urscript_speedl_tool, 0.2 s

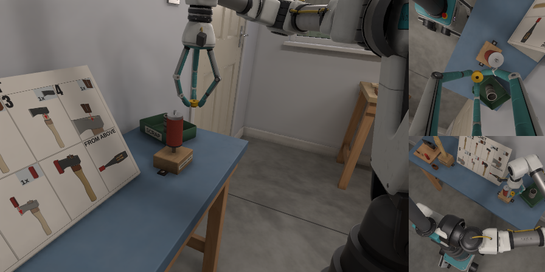R -11 213 666, 0 100 0, -91 0 42, 24, tips 0 -18 198, 17 9 199, -17 10 199. Camera 392, 3 43 90, 100 -8 0

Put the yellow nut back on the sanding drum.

speedl(in_tool([0.128, 0.069, -0.027, -0.03, -0.01, -0.65]), a=5)
rq_move(241)
set_thumb([0.000, 0.000, 0.000])
set_index([0.000, 0.000, 0.000])
set_middle([0.000, 0.000, 0.000])
